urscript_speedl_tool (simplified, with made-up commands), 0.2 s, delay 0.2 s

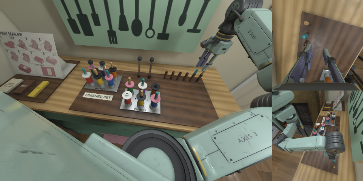R 386 325 434, -1 100 -1, 9 -1 -100, 30. Base. Head 26 52. Camera 514, 0 79 62, 100 0 0

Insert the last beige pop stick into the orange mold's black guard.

speedl(in_tool([0.112, -0.058, 0.049, 0.00, 0.00, 0.00]), a=5)
rq_move(192)
set_base([0.000, 0.000, 0.00])
set_head([0.00, 0.00])
